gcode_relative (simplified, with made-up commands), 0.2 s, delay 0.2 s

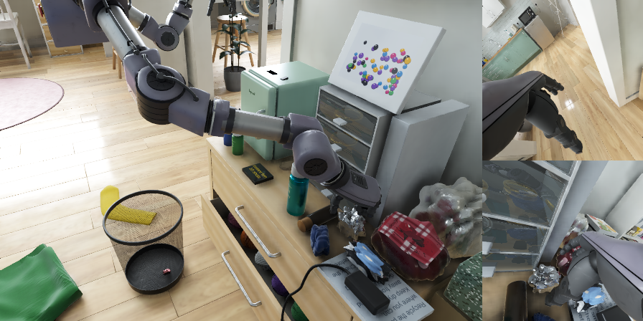R 434 -760 524, 20 11 -97, 84 -53 11, 57, tips 15 -3 125, 25 95 126, 5 43 74, -11 40 66, -27 38 59. L 575 240 796, 0 0 -100, -100 0 0, 96, tips 15 12 123, 26 -105 124, 5 -106 125, -16 -106 122, -40 -102 103. Base. Camera -79 -1146 1043, 40 73 -55, 88 -48 0

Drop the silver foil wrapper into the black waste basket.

T1 G91 G1 X3.0 Y2.9 Z-14.9 A0.0 B0.0 C1.5 S57.1
